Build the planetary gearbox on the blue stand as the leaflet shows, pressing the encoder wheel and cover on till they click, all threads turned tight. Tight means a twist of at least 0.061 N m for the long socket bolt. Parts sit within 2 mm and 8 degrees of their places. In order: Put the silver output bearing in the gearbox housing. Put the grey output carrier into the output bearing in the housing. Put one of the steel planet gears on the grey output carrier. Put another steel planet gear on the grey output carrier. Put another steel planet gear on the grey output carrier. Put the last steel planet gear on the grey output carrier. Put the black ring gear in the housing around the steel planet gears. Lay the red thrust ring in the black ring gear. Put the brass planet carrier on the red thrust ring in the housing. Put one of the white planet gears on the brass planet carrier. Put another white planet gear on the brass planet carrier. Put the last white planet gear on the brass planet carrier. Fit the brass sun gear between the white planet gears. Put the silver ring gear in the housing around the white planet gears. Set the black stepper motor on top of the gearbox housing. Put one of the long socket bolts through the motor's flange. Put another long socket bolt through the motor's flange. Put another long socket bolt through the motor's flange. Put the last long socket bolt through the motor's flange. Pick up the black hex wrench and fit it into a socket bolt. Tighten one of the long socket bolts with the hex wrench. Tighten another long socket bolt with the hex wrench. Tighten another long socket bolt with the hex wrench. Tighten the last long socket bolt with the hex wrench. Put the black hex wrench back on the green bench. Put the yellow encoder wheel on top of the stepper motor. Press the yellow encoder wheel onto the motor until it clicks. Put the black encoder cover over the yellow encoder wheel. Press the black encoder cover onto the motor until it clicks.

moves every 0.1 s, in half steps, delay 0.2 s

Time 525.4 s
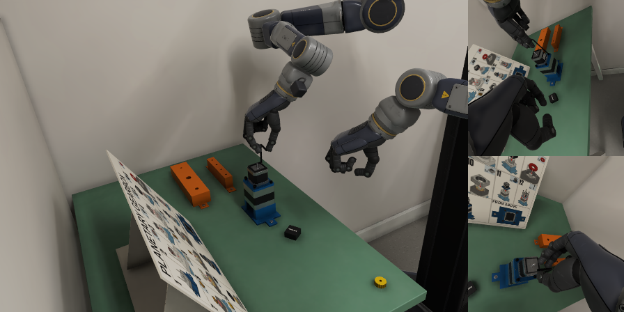C529 R508604451500600499403501523010t515535624i524559626m506560625r490540566l479539560e518548524 L552610420500600500588500452006t517468606i518437608m507457574r490460566l479461559e615559339

R502490502502442500500e508452549
R505484503500406498500e528458592
R507480503500392498500e543460616
R507486505500392500500e554468608
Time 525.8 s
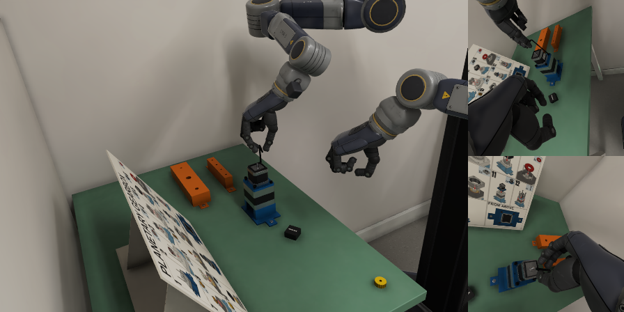C529 R507603451500600500400500509009t515535624i524559626m506559625r490540566l479539560e517540521 L553610420500600500588500452006t517468606i518437608m507457574r490460566l479461559e615559339

R507492503500396500500e555470591
R504496501498410500500e545472564
R502496502498426500500t499500500
R502498502498434500500
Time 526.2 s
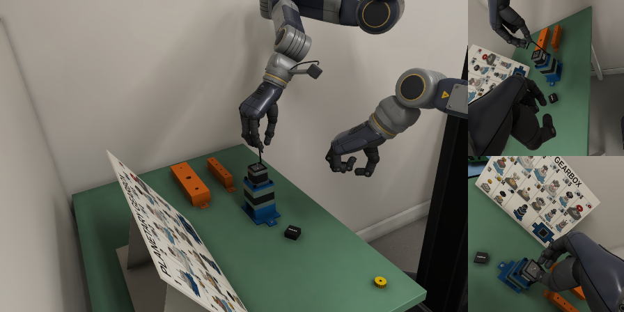C529 R508601451500600502423501437009t516535624i524559626m506559625r490540566l479539560e527532543 L553610421500600500588500452006t517468606i518437608m507457574r490460566l479461559e615560339

R500498502498436500500e515480515
R500498502498440500500
R500496502498442498500
R502498502498440498500
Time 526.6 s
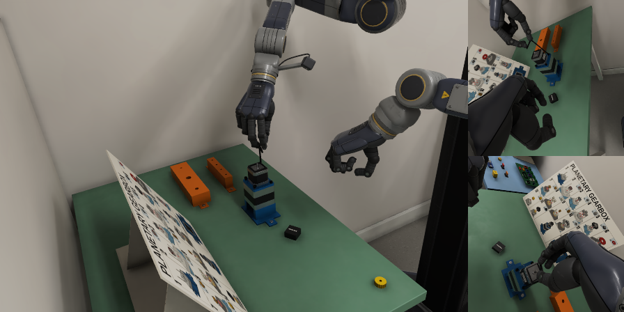C529 R508601452499600501462501407009t515535624i524559626m506559625r490540566l479539560e532526549 L553610420500600500588500452006t517468606i518437608m507457574r490460566l479461559e615559339

R503498504500432500500e486568493
R503500504500418500500e476560470
R503500504500406500500
R500500502500394502500e453530426
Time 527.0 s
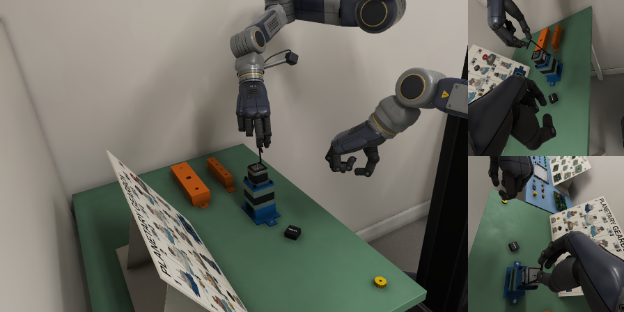C529 R508600452500600500509500400009t515535624i524559626m506559625r490540566l479539560e531538550 L553610421500600500588500452006t517468606i518437608m507457574r490460566l479461559e615559339

R500498502500386502500
R498498502500382500500e448502392
R498500502502384500500
R500498500502402502500e469486402
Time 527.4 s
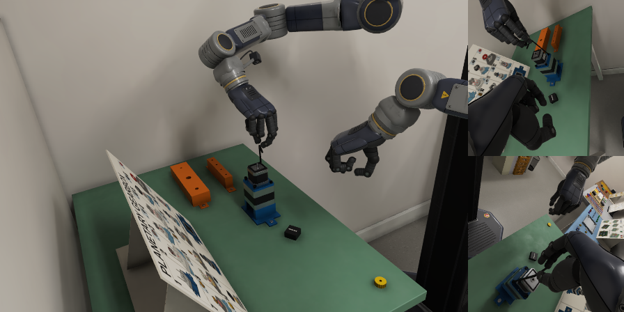C529 R508600453500600499578500438009t515535624i524559626m506559625r490540566l479539560e523546536 L552610420500600500588500452006t517468606i518437608m507457574r490460566l479461559e615559339

R500498500502424502500
R500498502502456502500
hold
hold
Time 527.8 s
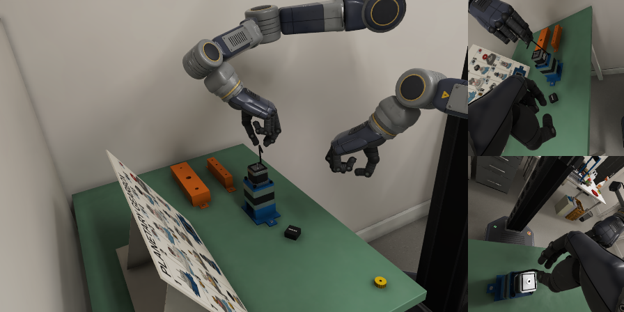C529 R507600453501600500600499499009t515535624i524559626m506559625r490540566l479539560e516544517 L553610420500600500588500452006t517468606i518437608m507457574r490460566l479461559e615559339

hold
R500504502500496502500
R498510502500492502500
R500516502500492500500e498498488
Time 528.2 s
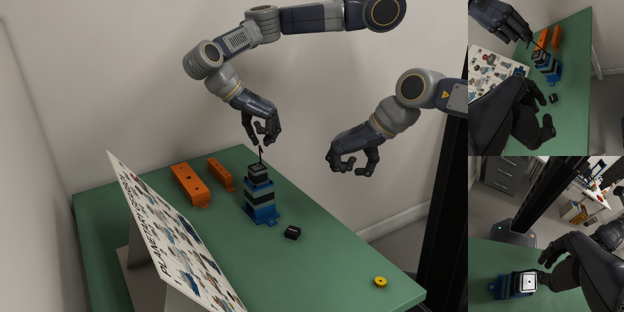C529 R507600453500600500600500502009t515535624i524559626m506559625r490540566l479539560e516544515 L553610421500600500588500452006t517468606i518437608m507457574r490460566l479461559e615559339

R502518502500500500500e499504494
R502510502500522500500e503508514
R504502501500546500500e507508535
R504498501498568500500
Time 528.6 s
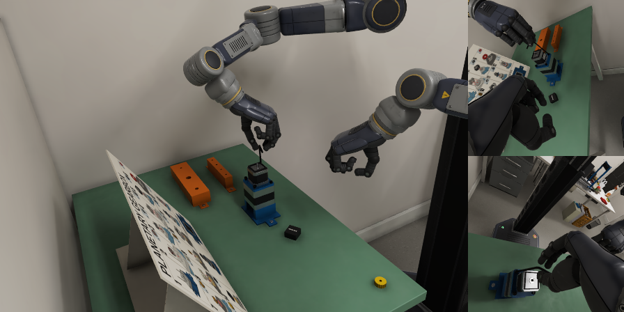C529 R507604453500600500600500503009t515535624i524559626m506559625r490540566l479539560e516544514 L553610420500600500588500452006t517468606i518437608m507457574r490460566l479461559e615559339

R502498502498582500500
R494498501500588500500e527510574
R488498500500586500500
R488498502502574500500t501500500e525500554
